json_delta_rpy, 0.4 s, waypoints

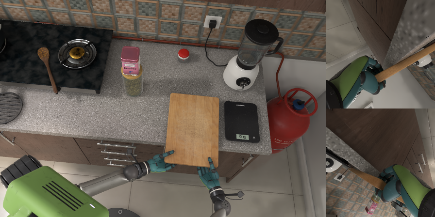R 620 -109 6, 47 75 46, 26 39 -89, 21, tips 16 31 122, 23 66 125, 5 67 125, -12 66 122, -28 64 109. L 531 31 7, 81 -36 46, -43 18 89, 23, tips 15 -30 121, 21 -67 125, 5 -69 126, -12 -68 122, -28 -64 109. Camera 155 -176 1232, 37 29 -88, 68 -74 4

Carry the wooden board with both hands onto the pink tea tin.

{"right": {"position": {"x": -0.6, "y": 0.9, "z": 42.2}, "rotation": {"roll": 1.3, "pitch": -0.6, "yaw": 0.0}, "grip": 0.07, "thumb": {"thumb_x": 1.9, "thumb_y": 29.6, "thumb_z": -12.5}, "index": {"index_x": -2.4, "index_y": -23.6, "index_z": -9.2}, "middle": {"middle_x": -0.3, "middle_y": -13.2, "middle_z": -5.2}, "ring": {"ring_x": 0.3, "ring_y": -7.0, "ring_z": -1.9}, "little": {"little_x": 0.1, "little_y": -0.1, "little_z": 0.0}}, "left": {"position": {"x": 0.9, "y": 1.3, "z": 42.7}, "rotation": {"roll": -1.5, "pitch": -1.9, "yaw": -0.2}, "grip": 0.09, "thumb": {"thumb_x": 4.3, "thumb_y": -28.9, "thumb_z": -11.2}, "index": {"index_x": -1.3, "index_y": 22.0, "index_z": -8.1}, "middle": {"middle_x": 0.2, "middle_y": 17.4, "middle_z": -6.9}, "ring": {"ring_x": 0.5, "ring_y": 9.3, "ring_z": -2.7}, "little": {"little_x": 0.1, "little_y": 0.4, "little_z": 0.0}}}
